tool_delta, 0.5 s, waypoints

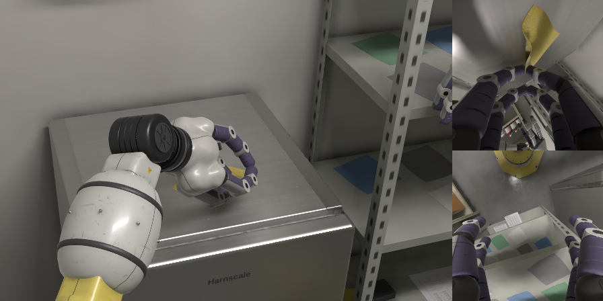R 596 736 1298, 0 100 0, -100 0 3, 202, tips 29 -117 235, 29 116 235, -29 116 235, -29 -116 235. L 49 862 1230, 51 61 61, -25 -57 78, 0, tips 29 6 235, 29 -15 236, -29 -10 236, -29 9 236. Camera 1768, 2 55 83, 100 -3 0

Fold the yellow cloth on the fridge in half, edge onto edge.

R500500500 L491494491500500500551t500538499i500466498m500462499r500531499
